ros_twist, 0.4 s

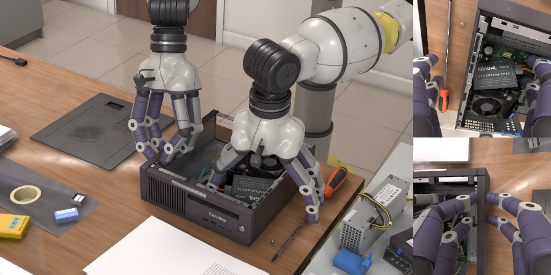R 998 122 81, 30 22 -93, 10 -98 -19, 10, tips 29 -18 233, 29 18 233, -29 21 233, -29 -7 233. L 945 366 44, -8 -1 -100, 31 -95 -2, 202, tips 29 116 234, 29 -115 234, -29 -116 235, -29 114 235. Camera 1924 924 930, -67 -50 -55, -61 79 2

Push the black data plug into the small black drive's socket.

right_twist: {linear: {x: 0.000, y: 0.000, z: 0.000}, angular: {x: 0.00, y: 0.00, z: 0.00}}
right_gripper: {position: 0.000}
right_thumb: {thumb_x: 0.000, thumb_y: 0.000, thumb_z: 0.000}
right_index: {index_x: 0.000, index_y: 0.000, index_z: 0.000}
right_middle: {middle_x: 0.000, middle_y: 0.000, middle_z: 0.000}
right_ring: {ring_x: 0.000, ring_y: 0.000, ring_z: 0.000}
left_twist: {linear: {x: -0.003, y: 0.008, z: 0.000}, angular: {x: 0.00, y: 0.00, z: 0.00}}
left_gripper: {position: 0.201}
left_thumb: {thumb_x: 0.000, thumb_y: 0.000, thumb_z: 0.003}
left_index: {index_x: 0.000, index_y: 0.000, index_z: 0.000}
left_middle: {middle_x: 0.000, middle_y: 0.000, middle_z: 0.000}
left_ring: {ring_x: 0.000, ring_y: 0.000, ring_z: 0.000}
